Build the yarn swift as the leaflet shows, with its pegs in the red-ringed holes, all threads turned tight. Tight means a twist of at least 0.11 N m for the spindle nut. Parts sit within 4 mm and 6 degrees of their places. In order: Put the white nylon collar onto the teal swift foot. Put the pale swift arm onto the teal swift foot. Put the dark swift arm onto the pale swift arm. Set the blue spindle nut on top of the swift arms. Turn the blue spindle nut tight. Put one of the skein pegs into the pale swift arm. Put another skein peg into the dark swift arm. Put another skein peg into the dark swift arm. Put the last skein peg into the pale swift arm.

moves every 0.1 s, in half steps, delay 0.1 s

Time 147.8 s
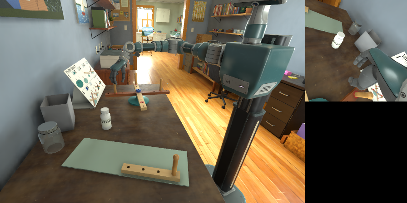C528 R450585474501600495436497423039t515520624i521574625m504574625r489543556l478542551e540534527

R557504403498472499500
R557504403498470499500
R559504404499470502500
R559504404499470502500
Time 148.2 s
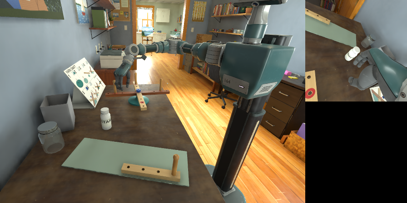C528 R462586454501600495454496412039t515520624i521574625m504574625r489543556l478542551e538535526

R559504404499468502500
R556504405498468499500
R556506405498468499500
R557506403499468502500
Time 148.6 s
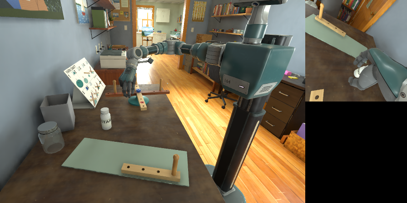C528 R473587436501600495472496404039t515520624i521574625m504574625r489543556l478542551e533536522

R559506404499466502500
R558504406498466501500
R556504405498468501500
R556506405499468502500
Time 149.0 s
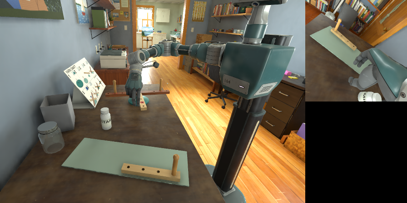C528 R485589416502600495497495400039t515520624i521574625m504574625r489543556l478542551e524537513

R559508404500468500500
R559506404498468499500
R556506405498470501500
R556508405498470501500
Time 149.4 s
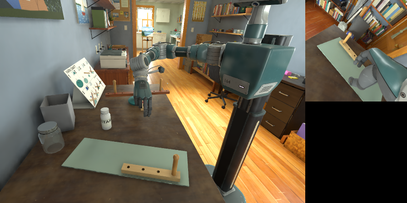C528 R498590393502600495524494403039t515520624i521574625m504574625r489543556l478542551e513539499

R558508406499470502500
R558508406499472502500
R556508405498474499500
R556510405498476499500
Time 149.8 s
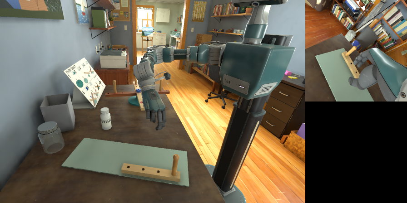C528 R510592373503600495544494410039t515520624i521574625m504574625r489543556l478542551e506543480

R556510405498476501500e479426393
R555510409498478501500
R547508417499484502500e497466404
R542516437500488500500e503504428
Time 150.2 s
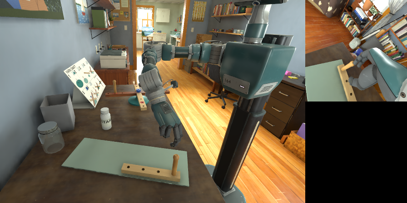C528 R522595354504600495559494419039t515520624i521574625m504574625r489543556l478542551e502535457

R526512455498492501500e504504447
R514506477e503508474
Re502508494
R502500501
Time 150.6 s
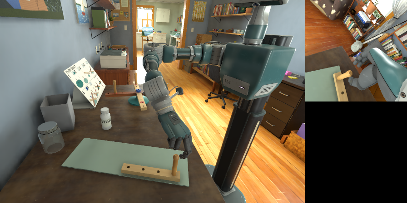C528 R526597345504600494562493422039t515520624i521574625m504574625r489543556l478542551e502535446

hold
R502504499
R502520501
R501542502
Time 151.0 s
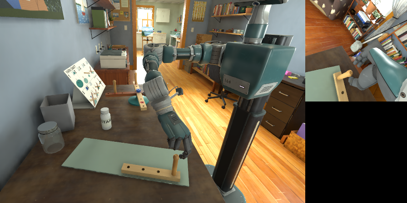C528 R526597346504600494562493422039t515520624i521574625m504574625r489543556l478542551e502536446

R501558504
R501560502502498501500e503530490
R502550499
R503534497
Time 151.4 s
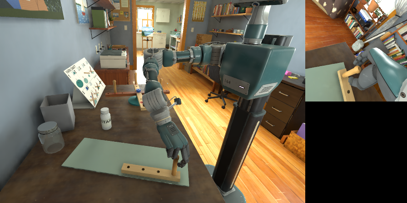C528 R526608346504600495563493422039t515520624i521574625m504574625r489543556l478542551e503542445

R504518501
hold
hold
hold
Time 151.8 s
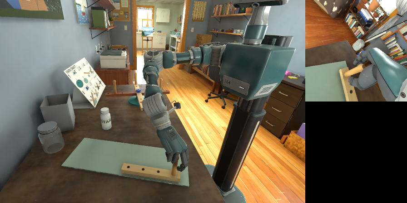C528 R526613346504600495563493423039t515520624i521574625m504574625r489543556l478542551e503545445

Rt500502500i503498500m502498500r501497511l501497509
Rt500508500i503493500m502492500
Rt500511500i502489500m502489500
R502500499t500511500i500488500m501489500
Rt500505500i500494500m500496500
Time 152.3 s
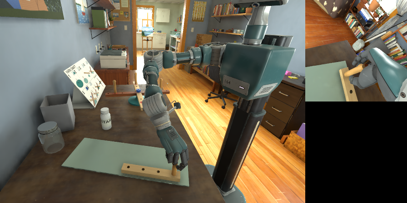C528 R526613346504600495563493422026t515527624i524568625m506567625r490540566l479539559e503545445

Rt500503499i500498499m500498499r500500499l500500499
Rt501508497i499497498m500496498r500500497l500500497
Rt501513496i499494498m500493497l501500497
Rt500509497i499496499m500494498r500500497
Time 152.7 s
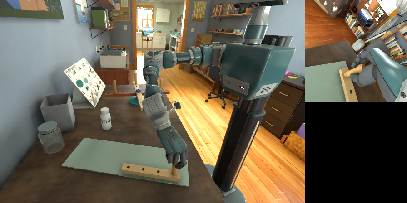C528 R526613346504600495563493423013t516533623i524561624m506562625r491540565l479539559e503545445

Rt500508498r500500497l501501497
Rt500505499i500498500
Rm499495499r500500497
R502500501r500500497l500500498
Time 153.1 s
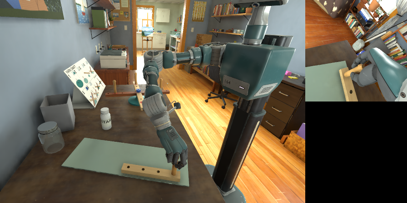C528 R526613346504600495563493423011t516535623i523559624m507562625r491540562l479540556e503545445

Rt500507498l500500498
Rm500495498r499501497l500500498
hold
R502488499
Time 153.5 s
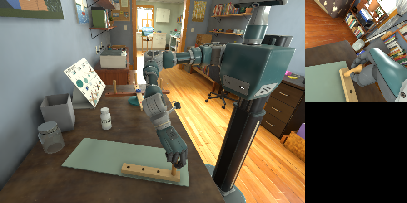C528 R526613346504600495563493423011t516534623i523559625m506561625r491540558l479540553e503545445

R502468499t499507498i499498499r500501499l500501499
R500456508
R495460528
R485468554r500502499l500501499e495480559
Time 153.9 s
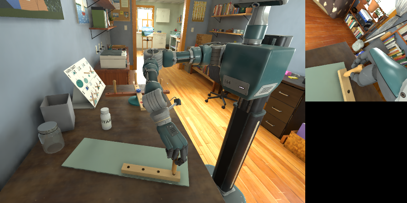C528 R526608347504600495563494423011t516534623i523559624m506561625r490541557l478541552e502542446

R477474579e497482582
R472478596e501486596
R470480604e508492602
R470480604t500508498i500497500m500494498e515492606
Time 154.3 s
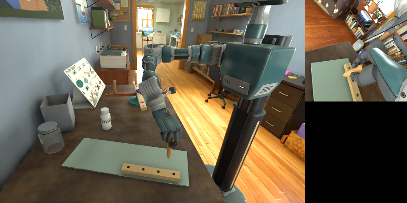C528 R521602363503600494563493422011t515534623i523559624m506561625r490543556l478542551e502538462

R468480603t500510497i500497499m500493497e521494599
R468482603t500511497i500496499e527494598
R468482603
R470482604i499496499m500492497
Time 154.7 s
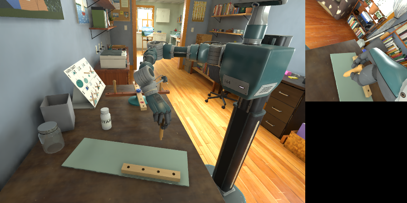C528 R514598382503600494563493423010t516534624i523558624m506561625r490543556l478542551e506536484

R470484606
R468486605e545492580
R468484603
R468484603
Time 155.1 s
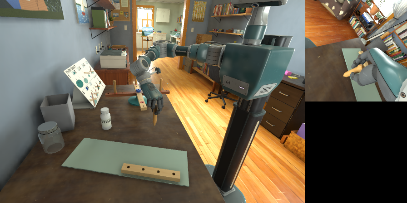C528 R506594408503600494563493423010t516534624i523558625m507561625r490543556l478542551e516536502

R468486605502500501500
R468486605
R468488603
R468488603
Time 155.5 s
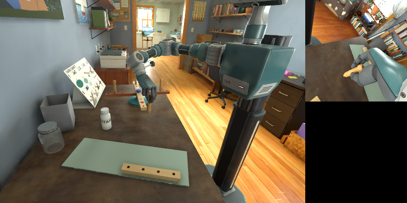C528 R498591431503600494563494423010t516534624i523558625m507561625r490543556l478542551e526536515

R468490605e536496535
R468496603e532496527
R469502599e525498521
R476508583e517500513
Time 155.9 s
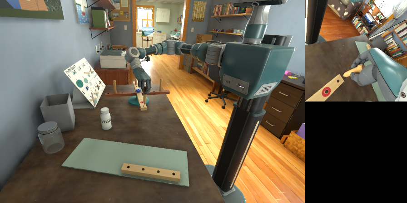C528 R491590453503600494563494423010t516534624i523558625m507561625r490543556l478542551e534536523

R484516558
R494518531
Rt499507498i500498500m499494498
hold
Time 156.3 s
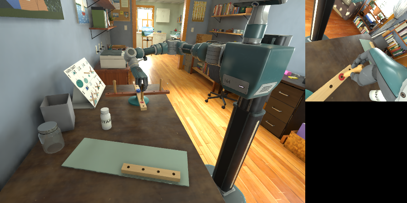C528 R487592466503600494563493423010t516534624i523558625m507561625r490543556l478542551e537536525

Ri500498499
hold
hold
R501502498502500499500
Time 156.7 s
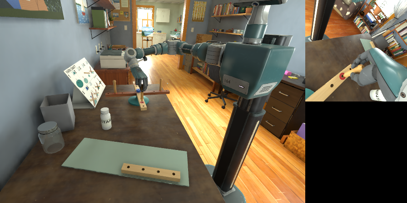C528 R486593467503600494563494423010t515534624i524558625m506561625r490543556l478542551e537536525

R501506496505500495500
R501508496
R502506499
hold
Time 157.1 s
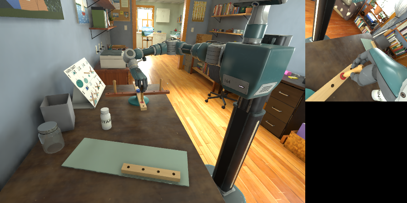C528 R486594467505600497563494422010t515534624i524558624m506561625r490543556l478542551e535536524

hold
hold
hold
R502502499
R501504498
